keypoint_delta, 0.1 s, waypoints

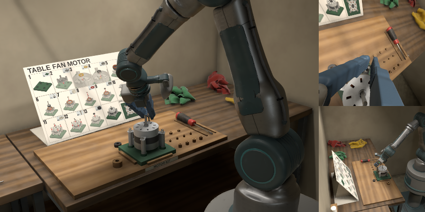R -42 455 1144, 20 83 52, 98 -14 -16, 8. Base. Camera 579, -1 35 94, 100 2 0

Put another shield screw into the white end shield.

R501502493504499500495501502 B500500500
